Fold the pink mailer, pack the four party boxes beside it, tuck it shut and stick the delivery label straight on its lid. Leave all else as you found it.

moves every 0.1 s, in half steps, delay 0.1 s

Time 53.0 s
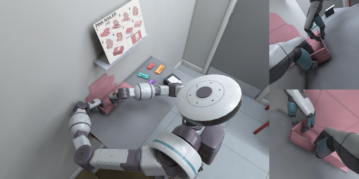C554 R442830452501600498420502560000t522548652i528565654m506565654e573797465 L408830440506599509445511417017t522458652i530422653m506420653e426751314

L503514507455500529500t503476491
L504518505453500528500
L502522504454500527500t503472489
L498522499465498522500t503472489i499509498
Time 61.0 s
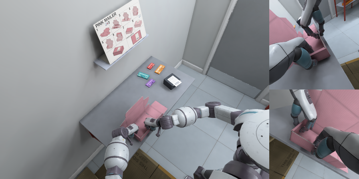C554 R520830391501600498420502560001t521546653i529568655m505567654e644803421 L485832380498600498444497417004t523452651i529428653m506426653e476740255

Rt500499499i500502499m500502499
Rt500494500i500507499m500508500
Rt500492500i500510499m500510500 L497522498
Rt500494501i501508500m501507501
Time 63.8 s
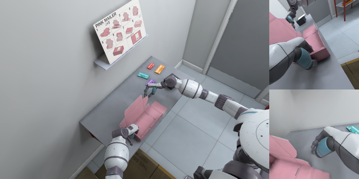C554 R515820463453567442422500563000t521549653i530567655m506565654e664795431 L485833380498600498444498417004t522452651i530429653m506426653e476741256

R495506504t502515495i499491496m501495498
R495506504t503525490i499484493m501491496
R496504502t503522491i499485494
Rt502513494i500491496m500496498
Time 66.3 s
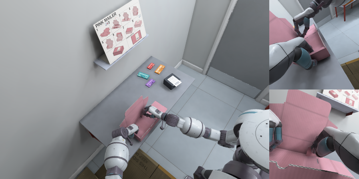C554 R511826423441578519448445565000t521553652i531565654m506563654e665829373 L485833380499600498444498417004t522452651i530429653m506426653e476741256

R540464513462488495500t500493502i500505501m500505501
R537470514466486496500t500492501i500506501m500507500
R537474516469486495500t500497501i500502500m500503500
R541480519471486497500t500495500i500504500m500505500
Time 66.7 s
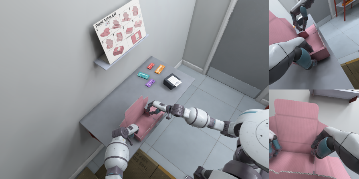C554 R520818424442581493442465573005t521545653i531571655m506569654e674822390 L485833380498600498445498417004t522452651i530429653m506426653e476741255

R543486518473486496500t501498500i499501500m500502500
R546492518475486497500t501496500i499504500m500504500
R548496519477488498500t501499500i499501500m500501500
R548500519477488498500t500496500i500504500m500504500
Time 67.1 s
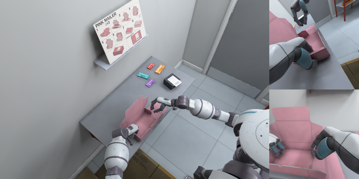C554 R530814427445579472434480573012t521541653i530574655m506574654e685814404 L485833380498600498444498417004t522452651i530429653m506426653e476741255

R547500520477488498500t500499500i500501500m500501500
R548500519477488498500t500496500i500504500m500505500
R552502512477488498500t500499500i500501500m500501500
R558500487480494501500t500496500i500504500m500504500
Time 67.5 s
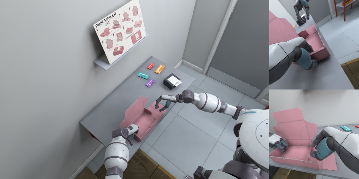C554 R541814429448573455428492569018t521539653i530577655m506577654e697804412 L485833380498600498444498417004t522452651i530429653m506426653e476741255

R563502456484500501500t500499500i500501500m500501500
R557512430490506500500t500496500i500504500m500504500
R543526421496512499500t500494500i500506500m500507500
R522552440498512499500m500506500
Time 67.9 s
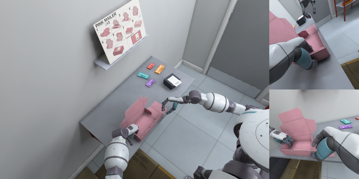C554 R554814421448567447428499570024t521536653i530580655m506580654e712799408 L485833380498600498444498417004t522452651i530429653m506426653e476741255

R501572474498510499500t500499500i500501500m500501500
R477564506498508499500t500498500i500502500m500501500
R456538528501506498500t500499500i500501500
R441516532501504498500t500495500i500505500m500505500
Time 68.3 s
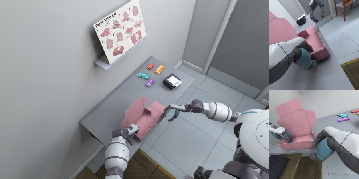C554 R555826413444567451434500575033t521531653i530585655m506585654e714807394 L485833380498600498445498417004t522452651i530429653m506426653e476741256

R434508527500504500500t500499500i500501500m500502500
R434506515500500500500t500496500i500504500m500504500
R432502499500496500500t500499500m500501500
R435500481501490498500t500497500i500506500m500503500
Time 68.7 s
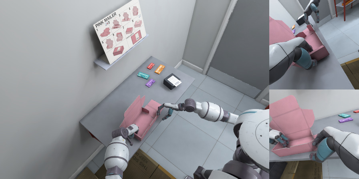C554 R542828419443567452435500576039t521528653i530587655m506588654e700813396 L485834379499600498445497417004t522452651i530428653m506428653e476742256

R444502468501484498500t501501500i500501500m500499500 Li500515495m500503499
R461502468500484500500
R477502477500488500500t500501500m500499500
R487502484500492500500t500503500i500496500m500498500 Lt499479491i499517493m501501499
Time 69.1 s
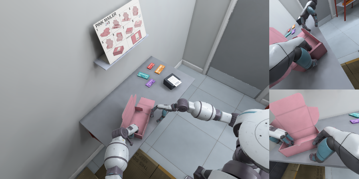C554 R531828413448567447428500570041t521527653i530590655m506588654e689814401 L485834380499600498445497416003t524452651i530426654m506430652e476742256

R492500487500492500500t500503500i500498500m500499500
R496502488t501511498i500493498m500497499
R499502492500496500500t501518496i500489497m500494498 Lm500500501
R500504493t502520495i500487497m500493498
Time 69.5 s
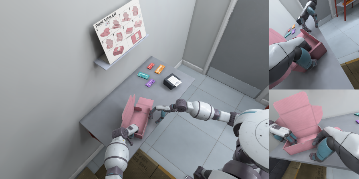C554 R529828410451567445425500566034t522532653i530586654m506586654e687814403 L485834379499600498445497416003t524452651i529426653m507431652e476742255

R502502494t502518495i500488498m500493499
R503502492t499487504i500508503m500503502
R505502493500498500500t498486505i500508503m500502502
R503502495t498490505i500504503m500498502
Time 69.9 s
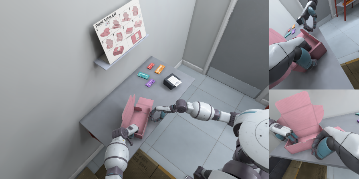C554 R529828408452567444424500565007t523550649i530574652m506580653e687814402 L485834379499600498445497416004t524452651i529426653m506430653e476742255

R503502495t499502501i500497500m500496500 Lt498479491m500501499
Ri500495500m500495500
Ri500498500m500499500
Rt501507498i500495499m500498500
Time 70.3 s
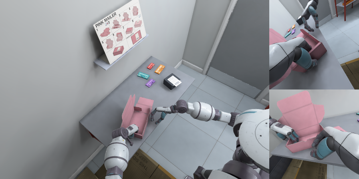C554 R530828407452567444424500565017t521540653i530578655m506578654e688814402 L485834379499600498445498416003t524452651i529426653m506430652e476742255

Rt500501500i500498500
Rt500502500i500498500
Rt500506498i500496498m500498499
R500500500t500498500i500499500m500498500 Lt497480492i501518493
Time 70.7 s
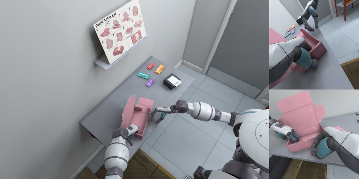C554 R530828407452567444424500565011t522544653i529575654m506576654e688814402 L485834379499600498445498416003t524452651i529426653m506430652e476742255

R501500498
hold
R500500500
hold
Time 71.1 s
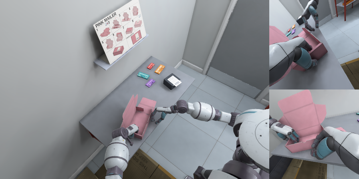C554 R530828407452567444424500565012t522542653i529574654m506574654e688814402 L485834380499600498445498416004t523452651i530427653m506430652e476742256

hold
R512498518500492500500t500497500i500503500m500503500 L498518499
R525496534500484500500 L498524499
R529494545498480499500t500495500i500505500m500505500 L498530499m500501500
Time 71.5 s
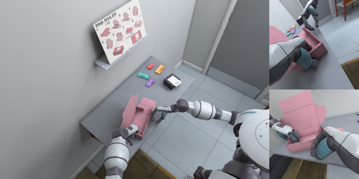C554 R532827409454567442421499562015t521540653i529575654m506576654e689812404 L485834380499600498445498416003t524452651i530427653m506430652e476742256

R528496547498482499500t500498500i500502500m500502500 L500536497t501479492i499515495m500504499
R524496553500484500500t500496500i500505500m500505500 L500536497
R520498558500488500500t500498500i500502500m500502500
R516500568t500495500i500505500m500505500
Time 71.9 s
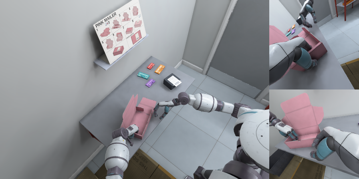C554 R539826419462567437414500551024t521536653i530580654m506580654e694802416 L485835380499600498445498416003t523453651i530427653m506431652e476743256

R510506573t500498500i500502500m500502500
R490506564t500495500i500505500m500505500
R468506546500504500500t500498500i500502500m500502500
R452506527t500495500i500505500m500504500
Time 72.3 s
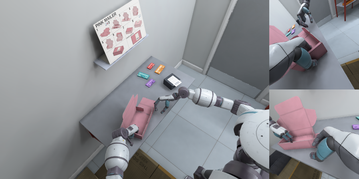C554 R540827432462567436414500550032t521532653i530584654m506585654e693798421 L485835380499600498445498416003t523453651i530428653m506431652e476743256

R444504514501504498500t500498500i500502500m500502500
R440502502t500495500i500505500m500505500
R441502493500500500500t500498500i500503500m500502500
R447502482500496500500t500495500i500508500m500504500
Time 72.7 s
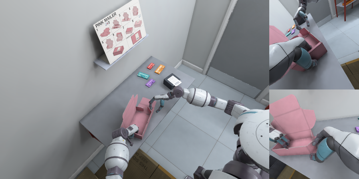C554 R529828434462567436414500552039t521528653i529586654m506589654e682801422 L485835380499600498445498417003t523453651i530427653m506431652e476743256

R450502470500492500500t500498501i501505501m500501501
R458502463500490500500i501505501
R467502460500486500500t501502500i501500500m500499500
R480500466502486501500i500499500
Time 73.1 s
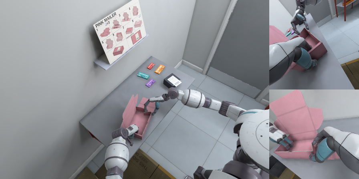C554 R520828427466567434411500546046t521525653i530593655m506590655e672803422 L485835380499600498445498417003t523453651i530427653m506431652e476743256

R489500478500490500500t501507499i500495499m500498499
R493502485500492500500t500507499i500495499
R495502489500494500500t500507499i500495499m500498499
R497502493500496500500t501507499i500496500m500498500
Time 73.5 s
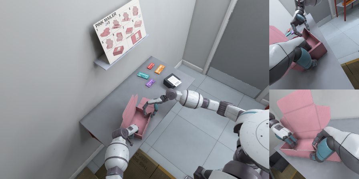C554 R518828422470567432408500540039t521529653i530589654m506588654e668804422 L485835380499600498445498417003t523453651i530427653m506431652e476743256

R499502494t501507499i500496500m500498500
R501502496500498500500t501507499i500496500m500498500
R501502496t501508499i500495499m500497500
R501502496t501508499i500495499m500497500
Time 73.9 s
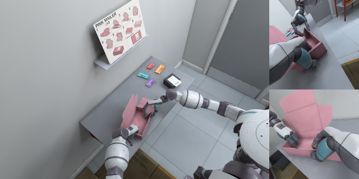C554 R519828420472567431407499537030t521535652i530585654m506585654e668804422 L485835380499600498445498417003t523453651i530427653m506431652e476743256

R502504497t502508499i500494499m500496500
R502504497t502509498i500494499m500496499
R502502497
Rt501508498i500495499m500497499
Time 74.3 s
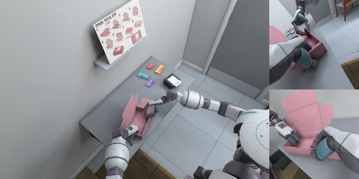C554 R520828419472567431407499537019t521541651i530579653m506581653e670804421 L485835380499600498445498417003t523453651i530427653m506431652e476743256

Rt501504499i500497499m500498500
Rt501504499i500497499m500498500
Rt501507498i500496499m500498500
R499502502t501511497i499494499m500497499 L498528496
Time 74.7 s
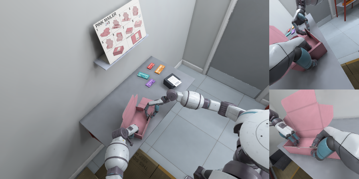C554 R520828419472567431407499537014t521543651i530577652m506578653e670804421 L485835380499600498445498417003t523453651i530427653m506431652e476743256

R509502491500504500500t501511497 L502516494
R518502481500510500500t502513497i500494499m500496500 L507506490500500500500
R528500471500512500500t502511497i500493499m500496500 L513504485
R535500461500514500500t502511497i500491498m500496500 L515504481500502500500
